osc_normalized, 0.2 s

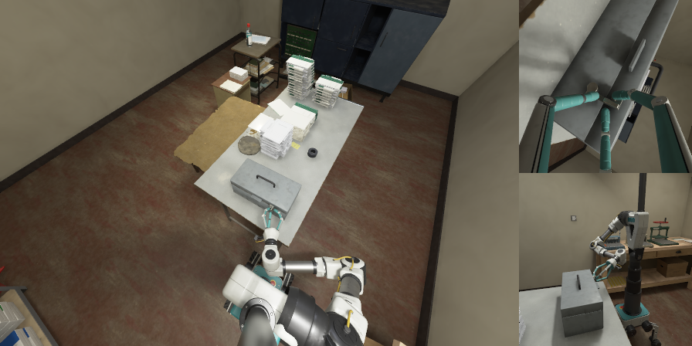R 392 147 134, 82 40 -41, 45 -1 89, 26, tips 0 -20 200, 17 10 200, -17 9 200. Camera 50 30 1142, 45 26 -85, 50 -87 0

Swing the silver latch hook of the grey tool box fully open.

[0.004, -0.072, -0.011, 0.000, 0.000, 0.000, 0.71, 0.000, 0.000, 0.000, 0.000, 0.000, 0.000, 0.000, 0.000, 0.000]
